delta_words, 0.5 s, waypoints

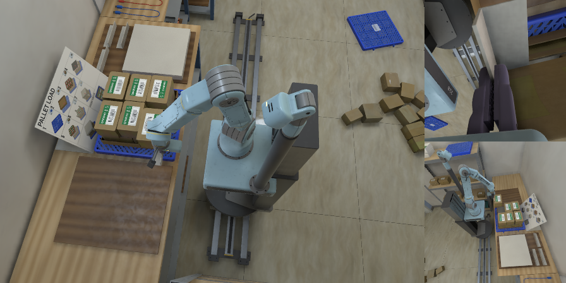R -196 1147 445, -8 100 0, -99 -8 12, 2. Base. Camera 1391, 0 92 39, 100 0 0

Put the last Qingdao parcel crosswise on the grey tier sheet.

R right 0 tipaway 0 close 2 B500496500
